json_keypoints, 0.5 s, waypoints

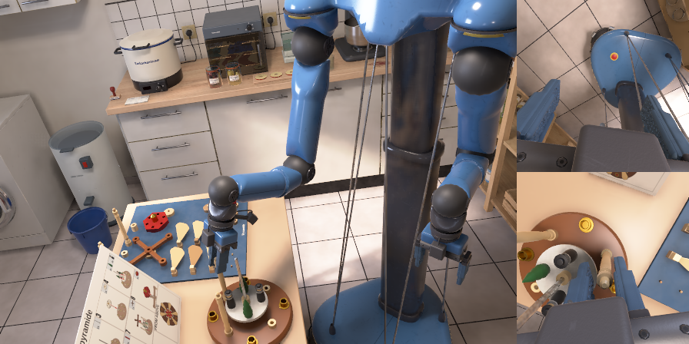R 554 -225 166, 30 -6 -95, -22 -98 -1, 26. L 220 235 126, 0 0 -100, 0 -100 0, 94. Base. Camera 1005 470 1008, -56 -60 -57, -65 75 -14
{"right": {"points": [518.9, -218.0, 280.2, 559.4, -202.7, 166.0, 549.3, -248.0, 165.7]}, "left": {"points": [219.8, 235.5, 246.3, 220.4, 178.3, 126.4, 220.0, 292.3, 126.2]}, "base": [0.0, 0.0, 0.000]}

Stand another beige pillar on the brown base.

{"right": {"points": [512.3, -216.3, 302.0, 552.9, -200.9, 187.7, 542.7, -246.1, 187.4]}, "left": {"points": [219.9, 235.4, 246.6, 220.5, 178.2, 126.7, 220.1, 292.2, 126.5]}}
